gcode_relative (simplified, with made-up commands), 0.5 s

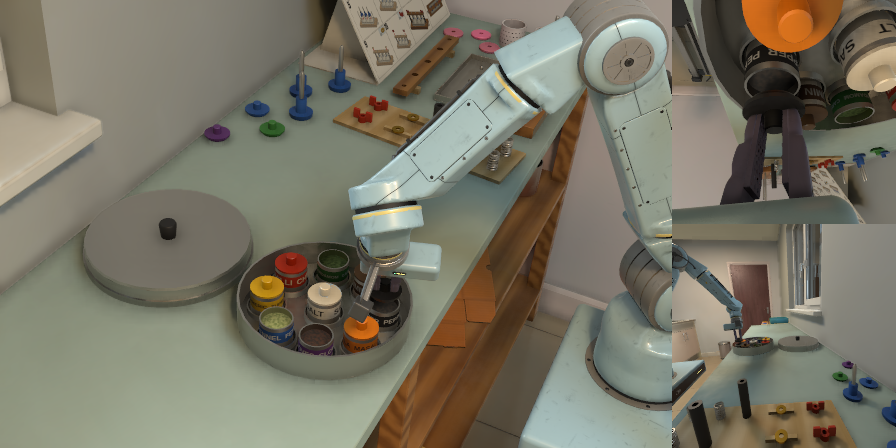R 427 164 85, 12 -36 -93, 94 34 -1, 14. Camera 77 1107 920, 33 -73 -59, -89 -44 5

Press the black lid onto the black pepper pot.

G91 G1 X0.0 Y-0.7 Z-11.9 A0.0 B0.0 C0.0 S0.0
